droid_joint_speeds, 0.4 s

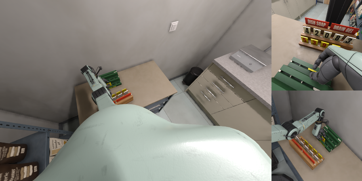R joints -18 46 39 -16 -102 -159, 689 95 81, 43 -33 -84, -90 -13 -41, 2, tips 24 31 149, 27 60 147, 7 43 87, -12 40 81. Torso joints 786. Camera 93 -20 889, 46 -15 -87, -31 -95 0

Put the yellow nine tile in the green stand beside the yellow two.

[0.07, 0.09, -0.07, 0.23, -0.15, 0.54, 0.98, 0.000, 0.000, 0.000, 0.000, 0.000, 0.000, 0.000, 0.000, 0.000, 0.000, 0.000, 0.000, 0.000]
